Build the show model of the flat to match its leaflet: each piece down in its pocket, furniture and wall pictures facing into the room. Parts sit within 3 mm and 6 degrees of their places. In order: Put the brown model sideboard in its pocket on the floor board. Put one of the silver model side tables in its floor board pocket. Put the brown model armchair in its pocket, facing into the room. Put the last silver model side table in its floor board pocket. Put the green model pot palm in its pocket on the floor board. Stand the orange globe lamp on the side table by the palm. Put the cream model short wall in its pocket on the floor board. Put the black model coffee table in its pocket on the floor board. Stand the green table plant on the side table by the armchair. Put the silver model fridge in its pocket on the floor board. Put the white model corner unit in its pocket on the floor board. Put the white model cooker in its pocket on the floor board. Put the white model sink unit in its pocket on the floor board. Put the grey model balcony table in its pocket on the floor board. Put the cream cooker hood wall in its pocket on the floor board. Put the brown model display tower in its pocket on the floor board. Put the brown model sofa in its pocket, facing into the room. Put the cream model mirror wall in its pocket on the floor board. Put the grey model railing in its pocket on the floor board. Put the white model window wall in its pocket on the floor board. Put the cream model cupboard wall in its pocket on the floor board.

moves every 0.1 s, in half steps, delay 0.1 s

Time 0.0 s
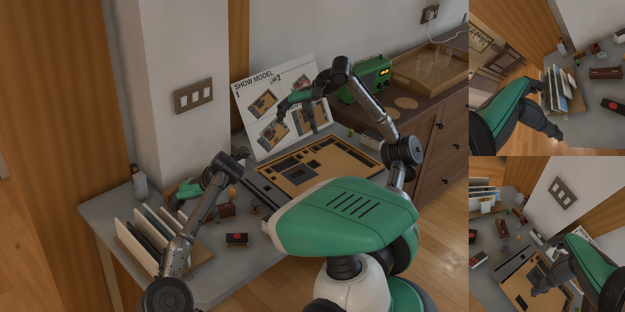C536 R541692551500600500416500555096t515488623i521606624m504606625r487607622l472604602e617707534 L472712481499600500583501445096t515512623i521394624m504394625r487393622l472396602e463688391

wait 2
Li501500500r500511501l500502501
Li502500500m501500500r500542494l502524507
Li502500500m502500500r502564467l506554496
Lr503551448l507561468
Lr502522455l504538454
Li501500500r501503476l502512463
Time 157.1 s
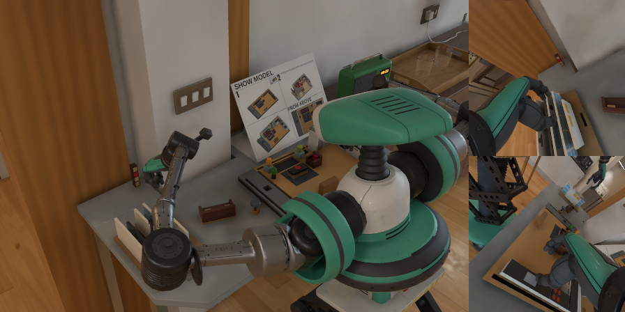C536 R600744597499600501422500438053t515513625i524581625m506581625r490540566l478539559e672690551 L448716513500600500576500435042t515482624i524425625m506425625r490460566l479461560e462679411

R404506438500486500500
R402506438498484500500e465488535
R402506438498484500500e455482540
R402504438500486502500
R404508436500486500500
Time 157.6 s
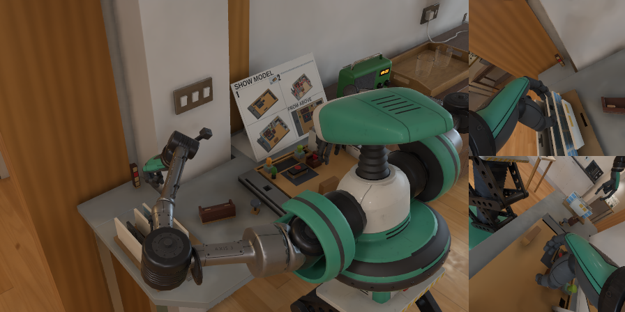C536 R575745581499600500431500428053t515512625i524581625m506581626r490540566l479539560e663688559 L448716513500600500576500435042t515482624i524425625m506425625r490460566l479461560e462678411

R402506436500486500500
R402506438500484500500
R402506438500484502500e417486537
R402506438500486502500e409488534
R402506438500486502500e404490528
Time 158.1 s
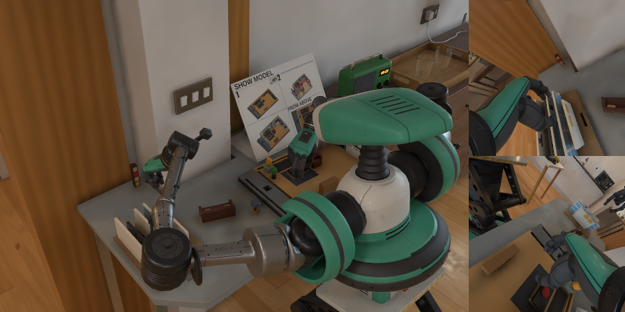C536 R550747565500600500441500419053t515512625i524581625m506581626r490540566l479539560e645685570 L448716513500600500576501435042t515482624i524425625m506425625r490460566l479461560e462678411

R402506438500486500500e400494523
R400504438500486500500e395494515
R402506438500486500500e390498508
R407506442500486502500e400504501
R415506447500486502500e405506494
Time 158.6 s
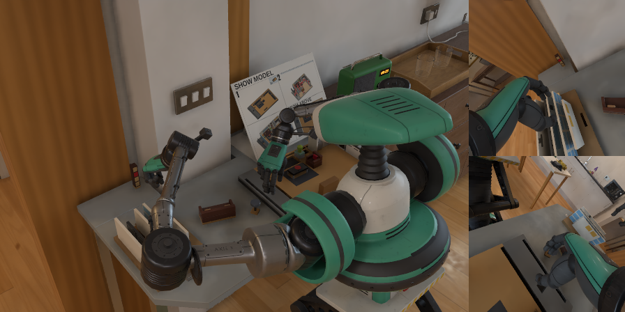C536 R526749549501600500452501412053t515512625i524581625m506581626r490540566l479539560e618683574 L448716513500600500576501435042t515482624i524425625m506425625r490460566l479461560e462678411

R430506456500488502500e423508491
R445500467500492502500e439504489
R470500481e467502493
hold
hold
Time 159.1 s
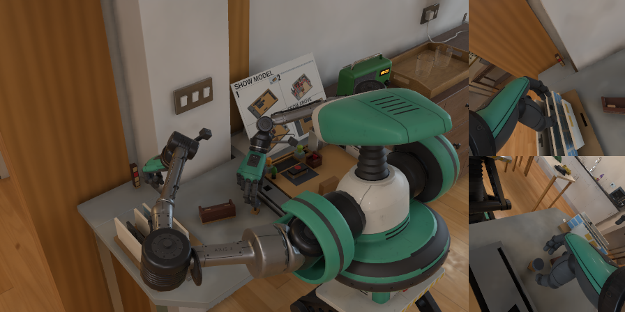C536 R512750540500600500458501409053t515512625i524581625m506581626r490540566l479539560e600684572 L448716513500600500576500435042t515482624i524425625m506425625r490460566l479461560e462679411

hold
R500500500
hold
R500508500t500505500i500495500m500495500
R502526502500502500500
R502544504t500505500i500495500m500495500
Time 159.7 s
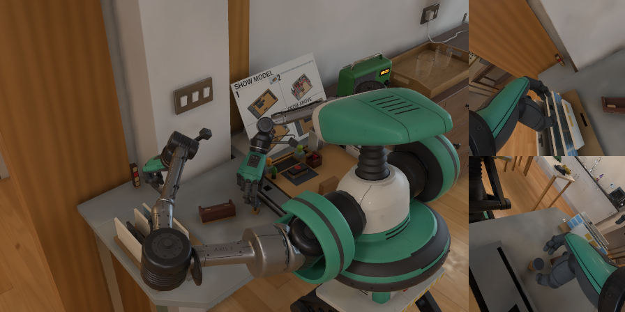C536 R512752540500600500458500409047t515516625i524577625m506577626r490540566l479539560e600685572 L448716513500600500576500435042t515482624i524425625m506425625r490460566l479461560e462678411

R500550502500502500500t500504500i500496500m500495500
R500548500t500504500i500496500m500495500e494518499
R500538500t500504500i500496500m500495500
R502526500t500504500i500496500m500494500
Rt500505500i500496500m500495500
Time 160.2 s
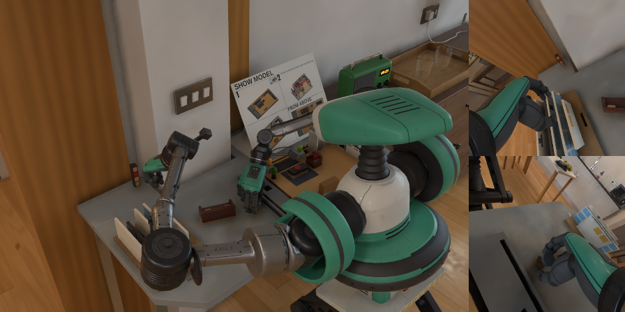C536 R512763540500600500457500410036t515521625i523572625m506571626r490540566l479539560e599689572 L448716513500600500576500435042t515482624i524425625m506425625r490460566l479461560e462678411

Rt500505500i500496500m500494500
Rt500505500i500496500m500494500
Rt500505500i500496500m500494500
Rt500505500i500496501m500494500
Rt500505500i500496501m500494500
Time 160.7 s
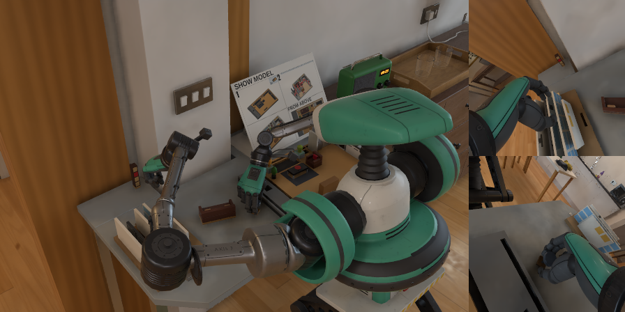C536 R512764540500600500457500410021t515528625i523566625m506562626r490540566l479539560e599690572 L448716513500600500576500435042t515482624i524425625m506425625r490460566l479461560e462678411

R500500500t500505500i500495500m500494500
Rt500505500i500493500m500494500
Rt500505500i500493500m500494500
Rt500506500i500493500
Rt500505498i499497498m500499498
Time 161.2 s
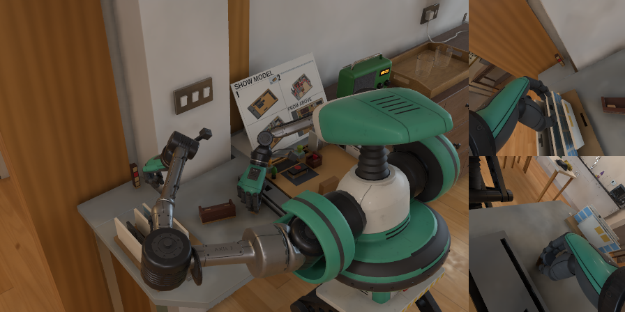C536 R512764540500600500457500410008t515533625i524559627m506553626r490540566l479539560e599690572 L448716513500600500576500435042t515482624i524425625m506425625r490460566l479461560e462678411

Rt501511496i499495497m500498497r500500498l500500498
Rt502516494i498492496m500495497r500500497
Rl501500497
Rt502511497i498491497m499494498r500500497
Rt502506498i499493498m499497498r500500497l501500498
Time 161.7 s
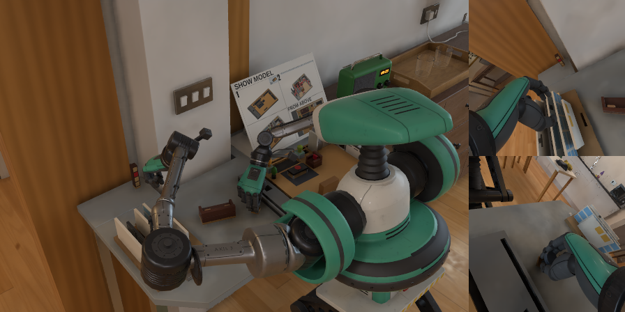C536 R512764540500600500457500410003t515537623i524559625m507552625r490540563l479539557e599690572 L448716513500600500576500435042t515482624i524425625m506425625r490460566l479461560e462678411

R502486504500502500500l500500498
R505464512500508498500r500500497l500500498
R513448533499520494500i498494498m500498500l500500498
R525446562499538488500e545462508
R537460581497550484500t502507498r500501498l500501498e555464507
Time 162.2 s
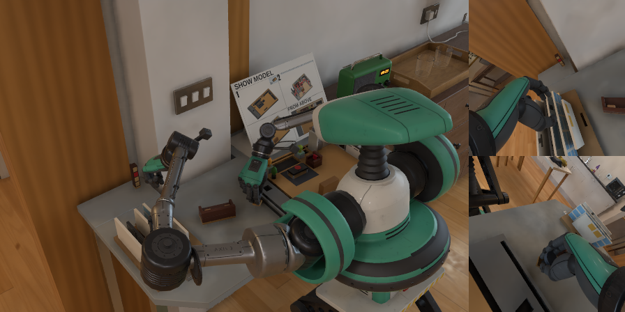C536 R514756545502600500449501414003t515537623i524558626m506551624r491540559l479540554e602687573 L448716513500600500576500435042t515482624i524425625m506425625r490460566l479461560e462678411

R538476587497552484500e553474505
R533494573497544486500t502509498i499493498m500498499r499501498l500501498e540486502
R523510554497532490500r499501499
R513514533497518494500i499493497r499501499l500501499
R505510514500508498500
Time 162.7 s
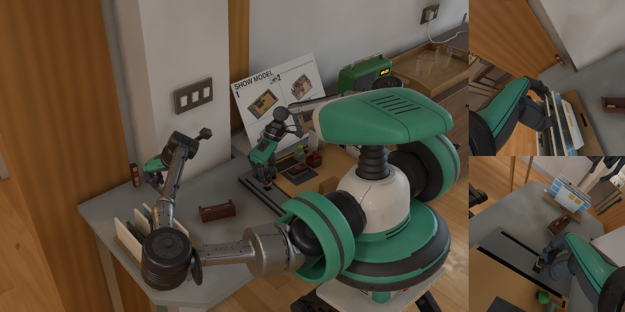C536 R522753563512599494421506439003t515537624i524558626m506552625r490541557l479541552e613682574 L448716513500600500576501435042t515482624i524425625m506425625r490460566l479461560e462678411

hold
Ri498492497m500497498r500502499
hold
R502502498502502500500t501506498m500498499
R502508498506506497500
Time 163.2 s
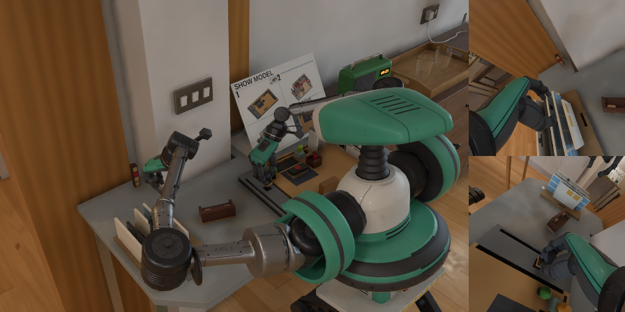C536 R522754563513599494420507440003t515538624i524559625m506552624r490543556l478542551e614682574 L448716513500600500576500435042t515482624i524425625m506425625r490460566l479461560e462678411

R502512498508510497500t502506498
R500512496506508497500
R500512498504506500500
R500512498
R498510500
